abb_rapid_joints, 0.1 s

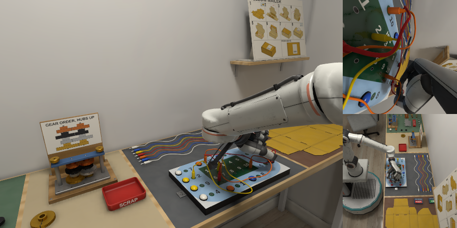R joints 4 -1 118 -93 78 15, 480 -274 60, -45 -73 -51, 87 -50 -6, 0, tips 24 53 155, 26 77 157, 9 62 94, -14 60 84, -31 58 76. Torso joints 296. Base. Camera 91 312 419, 84 -45 -31, -48 -88 -3
MoveAbsJ [4.4,-0.6,118.4,-93.4,77.8,15.3], vmax, fine, tool0;
g_MoveTo 0.0;
Set_thumb [24.0,53.2,154.8];
Set_index [26.1,77.4,157.0];
Set_middle [9.1,62.3,94.1];
Set_ring [-14.4,59.8,83.8];
Set_little [-30.8,57.8,76.0];
Set_torso [296.0];
Set_base [0.0,0.0,0.0];

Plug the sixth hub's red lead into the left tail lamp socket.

MoveAbsJ [4.3,0.0,118.7,-93.6,77.7,16.0], vmax, fine, tool0;
Set_thumb [24.4,56.1,153.6];
Set_index [26.1,74.4,155.7];
Set_middle [9.0,62.5,94.5];
Set_ring [-14.5,59.8,83.8];
Set_little [-30.2,57.8,76.0];
Set_base [-0.2,-0.1,0.0];
